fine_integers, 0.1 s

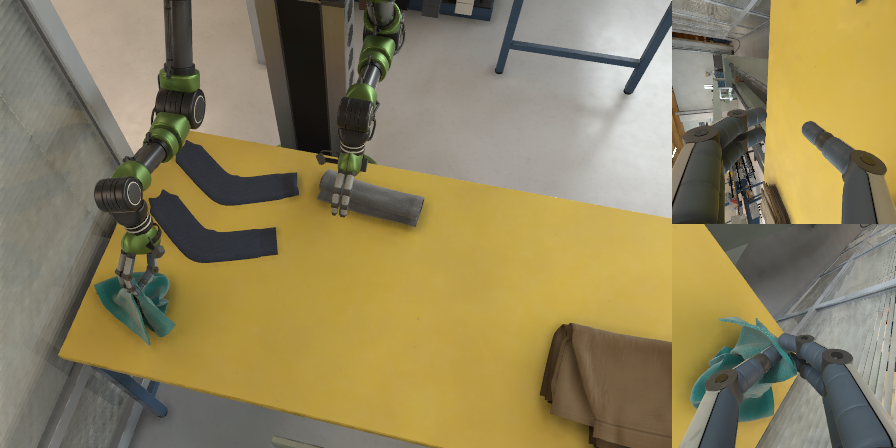R 726 -186 992, 73 -6 -68, 57 -48 66, 0, tips 0 -9 146, 12 3 147, -12 6 148. L 414 220 961, 88 0 -47, -47 0 -88, 36, tips 0 27 146, 12 -26 147, -12 -26 147. Base. Camera 1161 428 2328, -45 -14 -88, -23 97 -3
72559,-18601,99243,21847,12596,9150,0,0,-858,14566,1152,291,14681,-1152,563,14754,41431,21968,96084,-15574,15602,-9358,3624,0,2738,14575,1152,-2570,14684,-1151,-2622,14687,0,0,0

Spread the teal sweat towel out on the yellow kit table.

71470,-16003,101923,20088,13306,9061,0,0,1389,13344,1152,-1421,13826,-1152,-1366,13810,41432,21980,96084,-15571,15604,-9357,3613,0,2745,14571,1151,-2580,14678,-1152,-2631,14681,11,-18,-1
